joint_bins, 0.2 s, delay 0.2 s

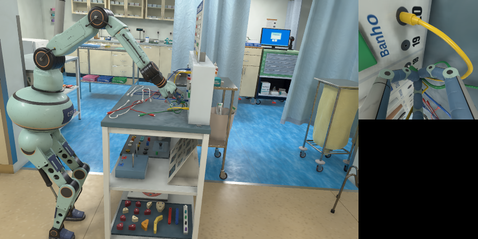R joints 12 40 90 87 28 112, 689 -33 938, 65 33 -68, -75 43 -51, 1, tips 0 -6 131, 10 2 134, -9 4 135. Torso joints 274. Base. Camera 667 -1475 1336, 2 94 -33, 100 1 7

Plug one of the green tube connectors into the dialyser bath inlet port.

128 128 128 128 128 128 0 128 128 128 128 128 128 128 128 128 128 128 128 128
